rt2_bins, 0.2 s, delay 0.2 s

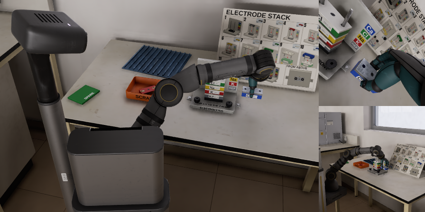R 326 -455 93, 0 0 -100, 96 -29 0, 29, tips 12 17 104, 18 59 105, 3 59 105. Base. Camera -731 -79 843, 79 -2 -61, -4 -100 -1

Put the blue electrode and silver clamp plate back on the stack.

0 139 150 152 128 128 128 209 128 128 128 128 128 128 128 128 128 128 128 128
